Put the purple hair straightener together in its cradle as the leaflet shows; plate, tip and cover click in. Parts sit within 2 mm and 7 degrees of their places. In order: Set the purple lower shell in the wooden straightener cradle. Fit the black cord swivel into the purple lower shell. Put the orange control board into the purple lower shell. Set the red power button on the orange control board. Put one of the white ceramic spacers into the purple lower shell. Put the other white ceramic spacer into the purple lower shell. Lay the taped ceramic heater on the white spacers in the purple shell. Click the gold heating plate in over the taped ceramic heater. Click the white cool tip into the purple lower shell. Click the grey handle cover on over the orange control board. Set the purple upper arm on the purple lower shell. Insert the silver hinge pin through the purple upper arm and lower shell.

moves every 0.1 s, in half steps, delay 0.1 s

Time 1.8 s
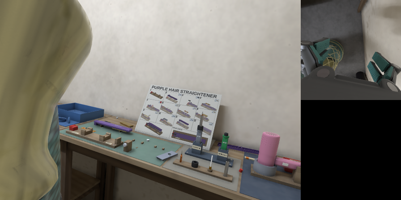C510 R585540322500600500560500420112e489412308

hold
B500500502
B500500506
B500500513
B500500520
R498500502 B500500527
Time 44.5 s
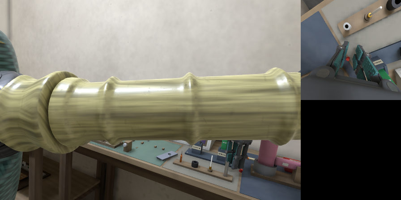C510 R587585433500600500464500593023e559511317

hold
hold
hold
hold
hold
hold
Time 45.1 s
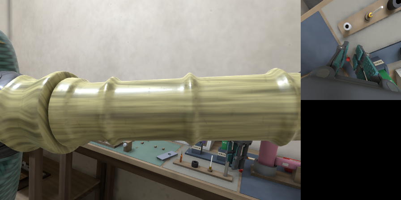C510 R587585433500600500464500593023e559511317

R498498500
hold
R498498500
hold
R505502503
R518508509
R525516513500498500500
R525520513
R518518509
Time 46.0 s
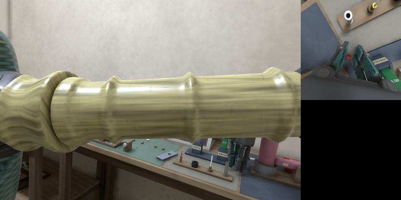C510 R593589435500600500463500593023e560511321

R507512503
R498508500
R498502500
hold
R498498500500500500485
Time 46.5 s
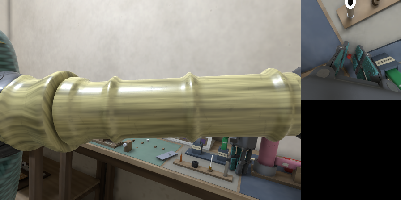C510 R593591435500600500463500593023e560511322

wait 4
R500498500500500500497
hold
hold
R498480500
R496458501
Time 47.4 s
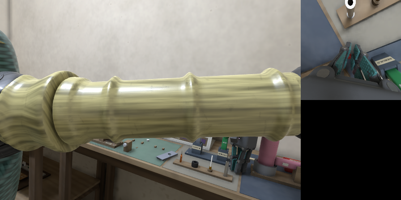C510 R593589435500600500463500593011e560511322

R485430505500506498500e496488493
R469412510500512500500
R443408520500520500500
R418416529500532500500
R399436535500544500500
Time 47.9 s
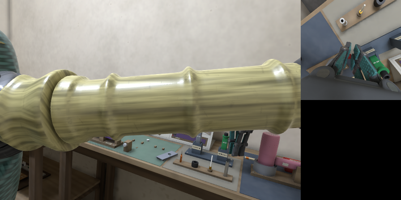C510 R584571438500600501474499597011e558504321

R387452539498556500500e496472523
R385468539498566500500
R387478539500574500500
R389486537500580500500
R393492536500582500500e494468542
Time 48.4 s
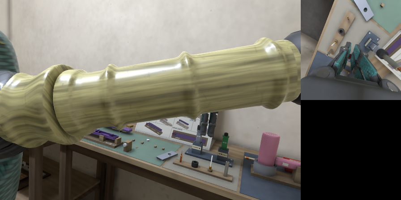C510 R555560448501600501532499595011e557495329

R397496537500582500500
R399500537500582502500
R399498535500582502500
R397500535500584500500e485458556
R399500535502584500500e472438563
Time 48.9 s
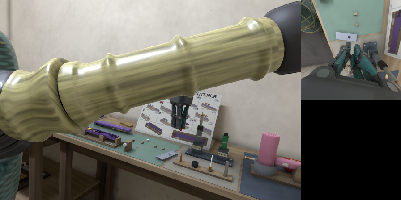C510 R528560457501600500589499547011e553484344

R399500537502582500500e460420565
R399496535500582500500
R397498535500584502500
R397500537502586502500e453442573
R395500537502586500500e446442578
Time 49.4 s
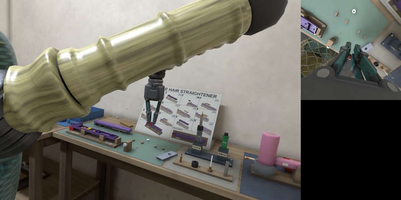C510 R500560467501600500596499471011e541464363

R391500538500588500500e436438580
R389500538500590500500e427434582
R387500539502592500500e416434580
R385500539502592502500e404434580
R382502540502590502500e394436580
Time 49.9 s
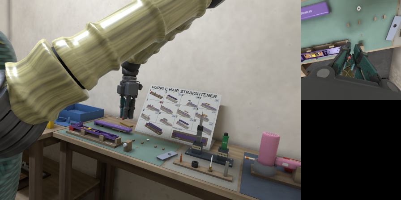C510 R471560476501600500543499410011e520447385

R380506542502586500500e386442582
R380518542502578500500e382456585
R382530542502566502500e382470583
R401544536502552502500e395484578
R422558528502542502500e414498570
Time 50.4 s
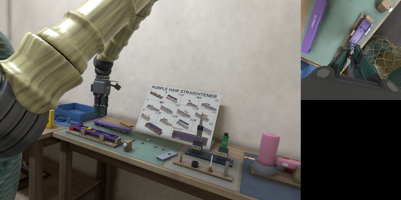C510 R440565487501600500474500403011e488436408

R453556518502530502500e443508552
R477542509500518502500
R495524503500508502500
R500512500502504502500
hold
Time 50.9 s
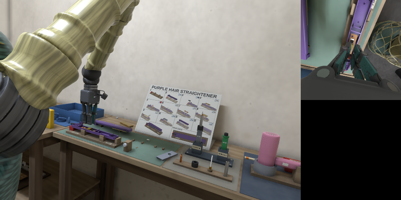C510 R431576490500600500455500411011e479437416

R498500500
hold
hold
R502508500
R504514499
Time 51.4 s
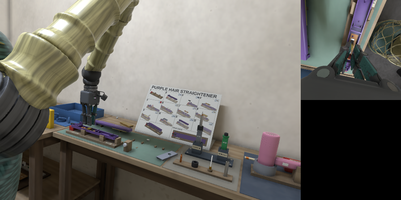C510 R431577490500600500455500411011e479438416

R502514500
R500510500
R500508500
R500506500
R500508500
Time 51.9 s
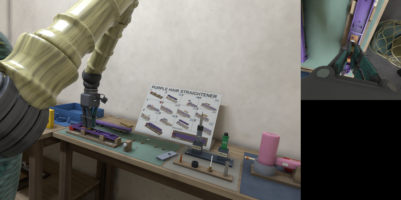C510 R432580490500600500455500411011e479439418

R500508500e485496507
Re485496505
hold
hold
hold
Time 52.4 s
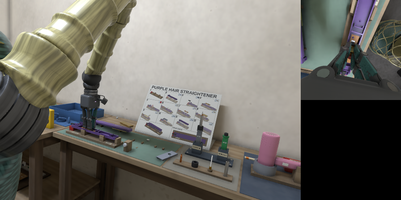C510 R432581490500600500455500411011e477438419

hold
R500500500500500500508
R500500500
hold
hold
hold
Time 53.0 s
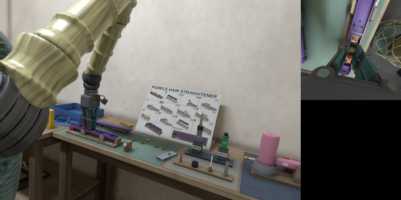C510 R432581490500600500455500411019e477438419

hold
hold
R500482500
R506466499
R536458499e530488465
R569462498498502500500e553496459
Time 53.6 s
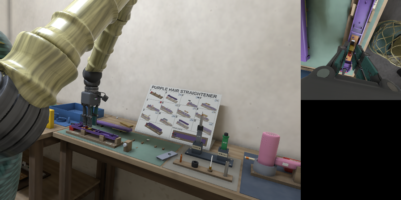C510 R437574490500600500455500411019e479436414

R598474499498504500500e567502456
R614486498500506500504e569508456
R620494496500508498500e567512458
R622498498500508498500e564514461
R620500498500508498500e558516462
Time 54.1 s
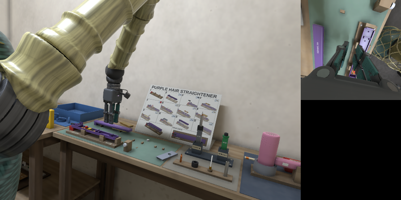C510 R464571489500600500450500413023e498438402

R620500498500510498503e556518464
R620504496500510498500e553520467
R620508496500510498500e551522469
R618520497500510500500e548528476
R612528500500510500500e544532485
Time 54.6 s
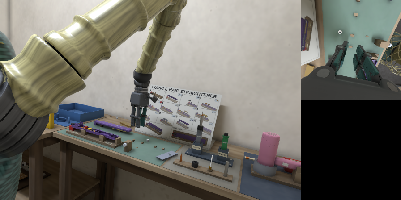C510 R497573489500600500442500418026e513445393

R591544498500508498500e536534499
R567552499500506498500e527534511
R537546501500504498500e515524515
R514532499e505514513
R502516500e500504508
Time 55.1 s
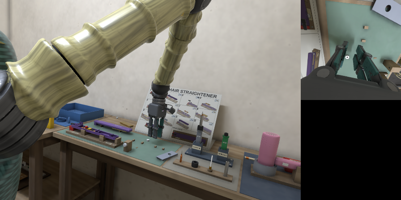C510 R513585488500600499438499422026e520453395

R498508500e499502504
hold
hold
hold
R489508508
